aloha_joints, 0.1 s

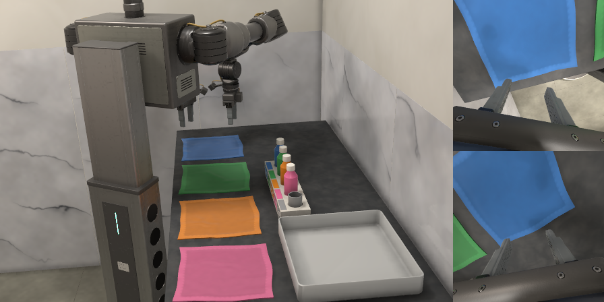R joints 92 11 -118 96 -63 -1 70, 496 -105 124, 0 0 -100, 97 24 0, 60. L joints 88 7 -113 109 -68 -9 102, 411 65 123, 0 0 -100, -100 -2 0, 59. Torso joints 836. Base. Camera -1403 -1080 855, 82 43 -38, 45 -89 -5
[1.540, 0.118, -1.975, 1.908, -1.195, -0.159, 1.788, 0.53, 1.599, 0.196, -2.055, 1.673, -1.091, -0.022, 1.220, 0.55, 0.836, 0.000, 0.000, 0.000]

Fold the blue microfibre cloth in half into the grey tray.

[1.496, 0.103, -1.970, 1.867, -1.201, -0.185, 1.940, 0.53, 1.578, 0.181, -2.079, 1.646, -1.066, -0.031, 1.107, 0.55, 0.837, 0.000, 0.000, 0.000]
